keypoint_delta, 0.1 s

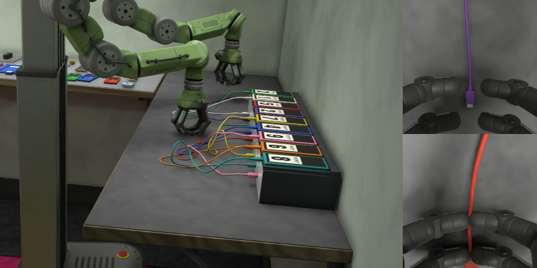R 7 525 1578, 1 100 -1, -89 0 -46, 0, tips 18 -7 131, 18 7 131, -18 8 130, -18 -8 130. L 144 462 2051, 0 100 0, -72 0 70, 16, tips 18 16 130, 18 -16 131, -18 -16 131, -18 16 131. Base. Camera 523, 3 31 95, 100 -8 0

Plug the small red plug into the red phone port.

R500499500499500499499500499t500504497i500493496m500494497r500506497 L500500500500500500500500500t500500500i500500500m500500500r500500500 B500500500
